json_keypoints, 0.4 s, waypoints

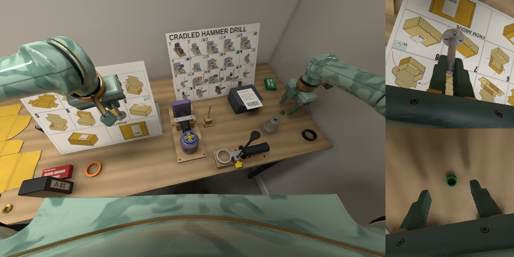R 530 -442 49, 1 0 -100, -98 -22 -1, 60. L 404 244 221, 39 15 -91, -36 93 0, 11. Base. Camera 115 -1 556, 51 -1 -86, -1 -100 0
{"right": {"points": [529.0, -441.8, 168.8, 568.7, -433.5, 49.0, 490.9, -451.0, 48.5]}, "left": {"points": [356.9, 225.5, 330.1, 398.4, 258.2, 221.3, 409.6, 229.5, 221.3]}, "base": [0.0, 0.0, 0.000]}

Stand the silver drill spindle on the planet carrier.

{"right": {"points": [528.8, -441.5, 168.8, 568.7, -433.1, 49.1, 490.8, -450.6, 48.5]}, "left": {"points": [324.4, 88.1, 316.5, 370.3, 109.4, 207.3, 375.0, 89.8, 207.3]}, "base": [0.1, -0.1, 0.000]}
